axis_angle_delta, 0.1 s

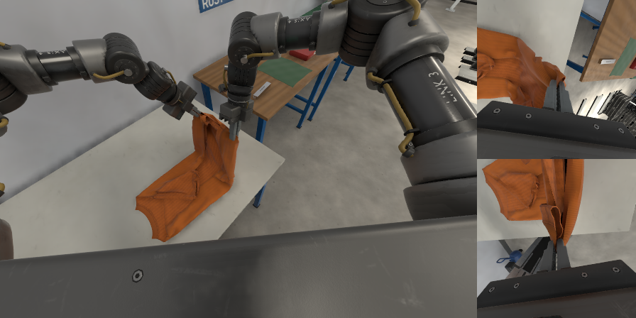R 494 -23 284, -27 15 -95, 66 -69 -29, 5. L 623 113 282, 34 -36 -87, 59 -63 50, 3. Base. Head -5 58. Camera 119 -6 733, 53 -5 -85, -9 -100 0

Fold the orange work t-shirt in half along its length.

right position: -0.2 -2.1 0.0; rotation: 0.00 0.01 -1.00 2.5; gripper: 0.2
left position: 0.4 -2.6 0.1; rotation: -0.02 -0.19 -0.98 2.5; gripper: 0.2
base: 0.0 0.0 2.1
